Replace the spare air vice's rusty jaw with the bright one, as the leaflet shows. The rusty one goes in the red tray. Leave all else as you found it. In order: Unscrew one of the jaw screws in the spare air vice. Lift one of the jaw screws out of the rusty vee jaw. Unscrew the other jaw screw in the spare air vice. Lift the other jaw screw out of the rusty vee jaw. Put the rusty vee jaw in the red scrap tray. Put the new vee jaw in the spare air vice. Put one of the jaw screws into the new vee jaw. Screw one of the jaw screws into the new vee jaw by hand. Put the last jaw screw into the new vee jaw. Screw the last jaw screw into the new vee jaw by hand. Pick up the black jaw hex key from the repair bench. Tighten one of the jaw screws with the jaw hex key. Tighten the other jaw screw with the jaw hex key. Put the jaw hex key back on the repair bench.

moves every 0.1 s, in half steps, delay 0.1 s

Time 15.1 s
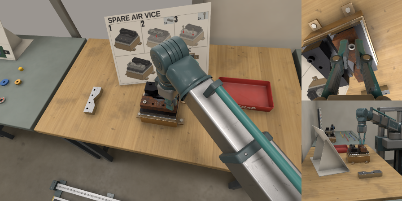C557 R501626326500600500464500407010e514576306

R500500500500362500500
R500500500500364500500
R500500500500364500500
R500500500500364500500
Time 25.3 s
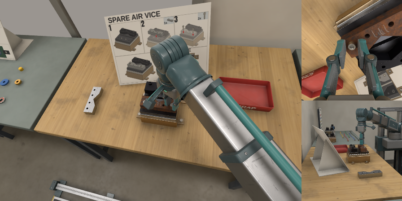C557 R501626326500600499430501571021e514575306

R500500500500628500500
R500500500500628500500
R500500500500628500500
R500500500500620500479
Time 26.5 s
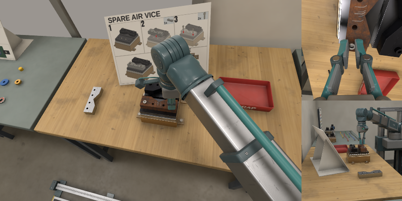C557 R501626326499600500491500600010e515575306

R500500500500364500500
R500500500500364500500
R500500500500364500500
R500500500500364500500
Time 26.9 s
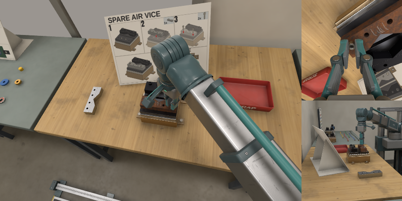C557 R501626326500600500421500561010e514575306

R500500500500364500500
R500500500500362500500
R500500500500362500500
R500500500500364500500
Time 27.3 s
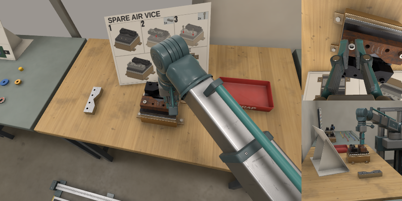C557 R501626326500600500401500483010e514575306

R500500500500364500500
R500500500500364500500
R500500500500364500500
R500500500500364500500
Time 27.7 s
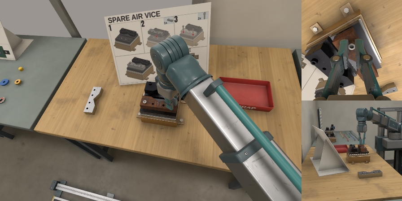C557 R501626326500600500446500416010e514575306

R500500500500364500500
R500500500500362500500
R500500500500362500500
R500500500500364500500
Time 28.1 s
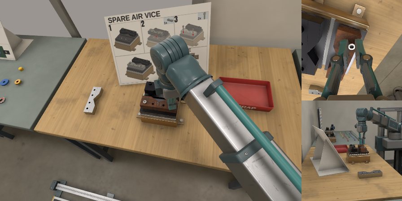C557 R501626326500600500526500403010e514575306

R500500500500364500500
R500500500500364500500
R500500500500364500500
R500500500500372500500
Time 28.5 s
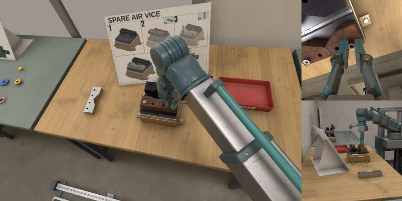C557 R501626326500600500589500454010e514575306

R500500500500410500500
R500500500500452500500
hold
hold
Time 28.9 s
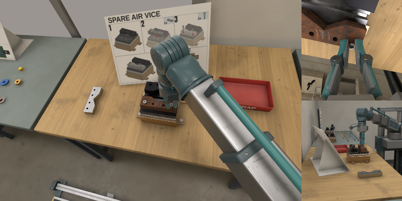C557 R501626326500600500599500511010e514575306

hold
R500500500500498500510
R500500500500502500500
R500500500500538500500
R500502500500582500500
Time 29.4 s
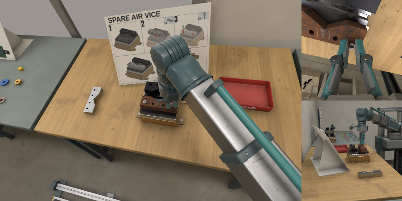C557 R501626326500600500599500513014e514575306

R500500500500614500500
R500500500500624500500
R500500500500626500500
R500500500500628500500
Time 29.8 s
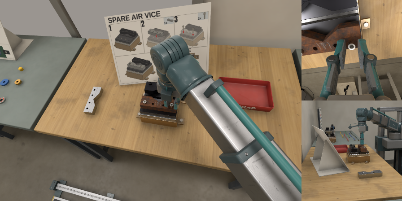C557 R501626326500600500591500457021e514575306

R500500500500628500500
R500500500500628500500
R500500500500628500500
R500500500500628500500
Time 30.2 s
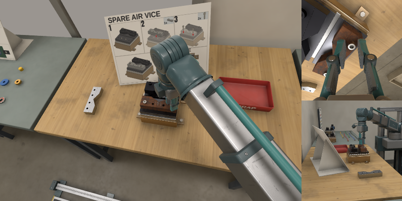C557 R501626326500600500535500406021e514575306

R500500500500628500500
R500500500500628500500
R500500500500628500500
R500500500500628500500
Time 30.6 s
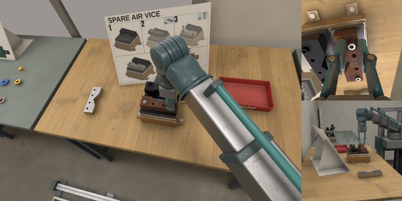C557 R501626326500600500459500409021e514575306

R500500500500628500500
R500500500500628500500
R500500500500628500500
R500500500500628500500
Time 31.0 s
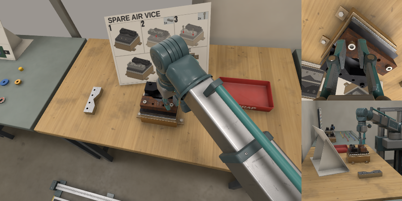C557 R501626326500600500407500464021e514575306

R500500500500628500500
R500500500500628500500
R500500500500628500500
R500500500500628500500
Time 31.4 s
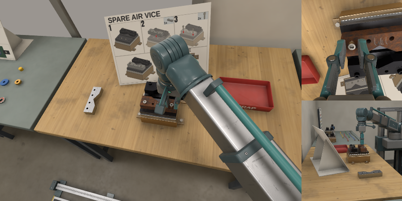C557 R501626326500600500408500539021e514575306

R500500500500628500500
R500500500500628500500
R500500500500628500500
R500500500500628500500
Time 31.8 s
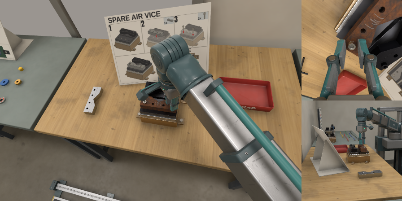C557 R501626326500600499462501593021e514575306

R500500500500628500500
R500500500500620500479
R500500500500582500500
R500500500500530500500
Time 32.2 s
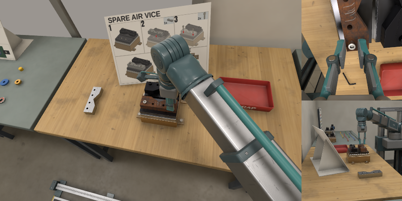C557 R501626326500600499537501593020e514575306

R500500500500462500500
R500500500500410500500
R500500500500376500500
R500500500500366500500
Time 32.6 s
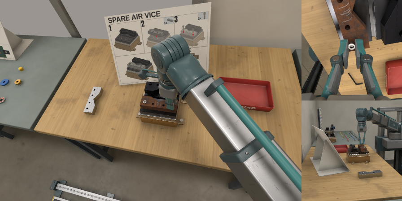C557 R501626326500600499531501595011e514575306

R500500500502364501500
R500500500500364500500
R500500500500364500500
R500500500500364500500
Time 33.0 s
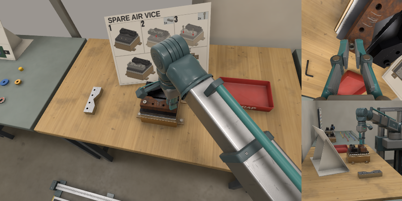C557 R501626326500600500452500588010e514575306

R500500500500364500500
R500500500500362500500
R500500500500362500500
R500500500500364500500
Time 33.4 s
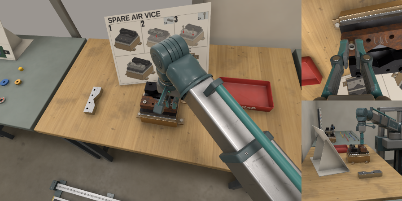C557 R501626326500600500403500524010e514575306

R500500500500364500500
R500500500500364500500
R500500500500364500500
R500500500500364500500
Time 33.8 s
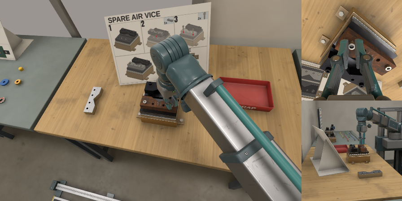C557 R501626326500600500417500445010e514575306

R500500500500364500500
R500500500500362500500
R500500500500362500500
R500500500500364500500
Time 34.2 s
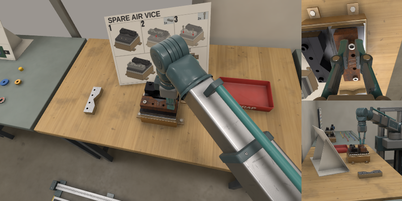C557 R501626326500600500484500401010e514575306

R500500500500364500500
R500500500500364500500
R500500500500364500500
R500500500500364500500
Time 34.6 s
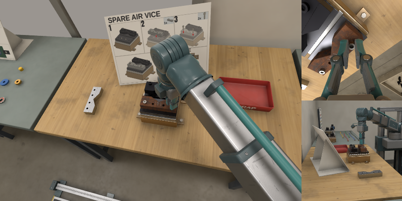C557 R501626326500600500562500422010e514575306

R500500500500364500500
R500500500500370500500
R500500500500408500500
hold
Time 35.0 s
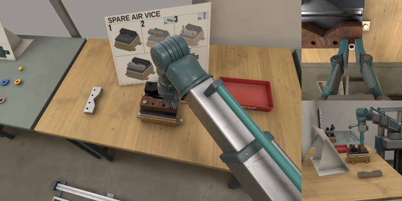C557 R501626326500600500600500501010e514575306

hold
hold
hold
R500488500
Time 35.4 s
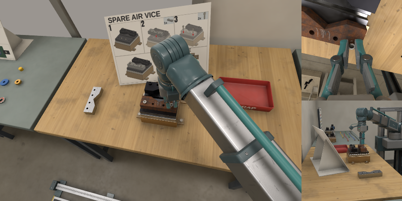C557 R501626326500600500599500512010e514575306

R500474500
R500464500
R500460500500502500500
R500454504500510500500
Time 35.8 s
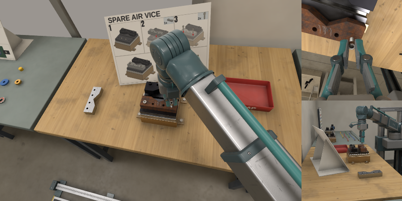C557 R501621326500600500599500512010e514572306

R499450511500526500500
R496460525500556500500
R494474537500584500500
R494490546500606500500
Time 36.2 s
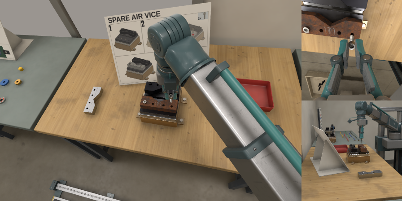C557 R501613329500600500600500491010e514565307

R492496550500616500500
R492498550500620500500
R492500550500620500500
R492500550500620500500
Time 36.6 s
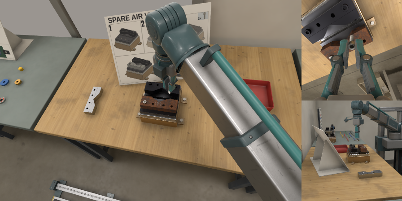C557 R500613337500600500571500429010e512563316

R495500549500618500500
R494504546500612500500
R494510542500600500500
R495522531500574500500
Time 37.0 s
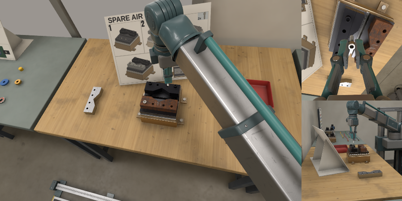C557 R499613346500600500508500400010e511563324

R497530519500548500500
R498526508
R499514502502510501500
hold
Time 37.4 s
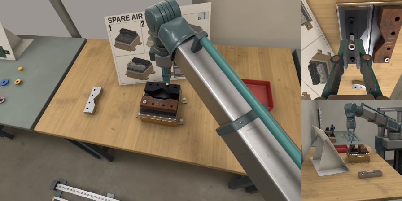C557 R498617349500600500480500402010e510567328

hold
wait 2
R500504500
R500510500
R500514500
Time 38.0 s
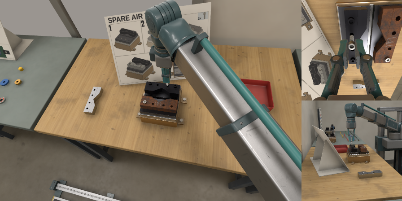C557 R498618349500600500479500402010e510567328

R500514500
R500514500
R500514500
R500514500
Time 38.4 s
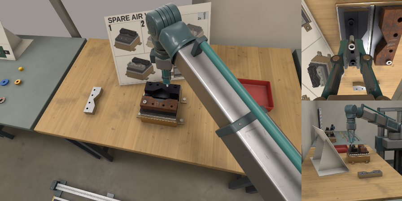C557 R498620349500600501479500402010e510569328

R500514500
R500514500
R500514500
R500514500
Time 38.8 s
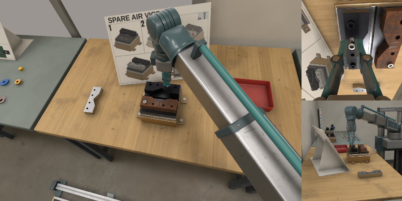C557 R498623349500600500479500402010e510572328

R500512500498500499500
R500512500
R500510500
hold
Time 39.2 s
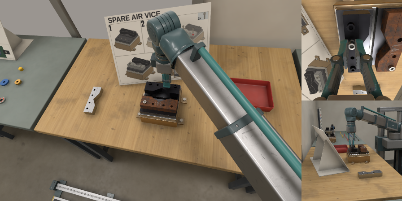C557 R498625349500600500479500402010e510574328

hold
hold
hold
R500502500500500500510
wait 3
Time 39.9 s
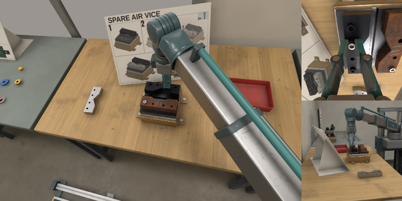C557 R498626349500600500479500402011e510574328

hold
hold
R500494500500504500500
R496482498500514500500
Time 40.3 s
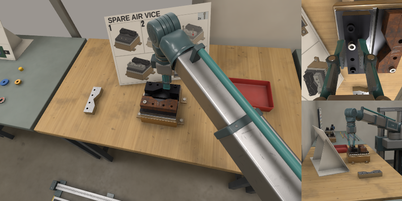C557 R498626349500600500479500402021e510574328

R492474494500536500500
R484480487500566500500
R480490483500596500500
R475498478500616500500
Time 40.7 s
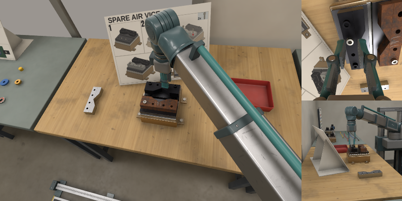C557 R497622348500600500461500408021e509572327

R473500477500624500500
R472500476500628500500
R472500476500628500500
R472500476500630500500
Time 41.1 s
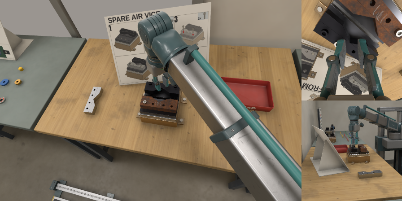C557 R492622344500600500410500456021e505571324

R474500476500630500500
R473500475500630500500
R472500476500628500500
R472500476499628502500
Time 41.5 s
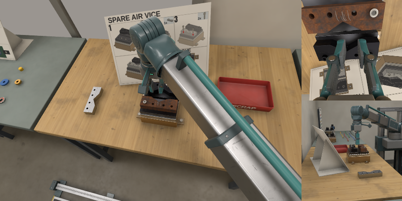C557 R488622340500600500406500533021e501571320

R473500477499630502500
R472500476500630500500
R472500476500628500500
R472500476500626500500
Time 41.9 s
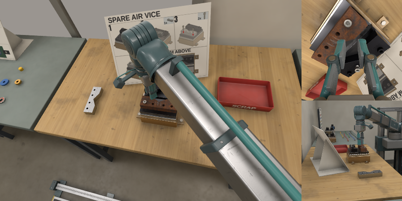C557 R482622336500600500465500594021e496571316

R475502478500620500500
R479506480500604500500
R483514485500578500500
R490524493500546500500
